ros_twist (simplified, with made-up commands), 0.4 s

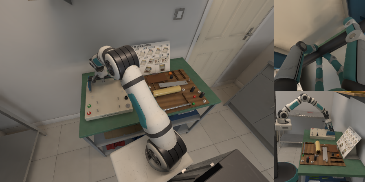R 776 84 140, 39 -10 -92, 89 -22 40, 21, tips 0 -19 146, 90 -29 145, 11 14 146, -11 15 146, -89 -29 145. Base. Camera 12 153 818, 57 -29 -77, -45 -89 0

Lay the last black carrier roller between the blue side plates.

twist: {linear: {x: -0.002, y: 0.000, z: -0.020}, angular: {x: 0.00, y: 0.00, z: 0.00}}
gripper: {position: 0.006}
thumb: {thumb_x: 0.000, thumb_y: 0.000, thumb_z: 0.000}
index: {index_x: 0.000, index_y: 0.000, index_z: 0.000}
middle: {middle_x: 0.000, middle_y: 0.000, middle_z: 0.000}
ring: {ring_x: 0.000, ring_y: 0.000, ring_z: 0.000}
little: {little_x: 0.000, little_y: 0.000, little_z: 0.000}
cmd_vel: {linear: {x: 0.000, y: 0.000}, angular: {z: 0.000}}
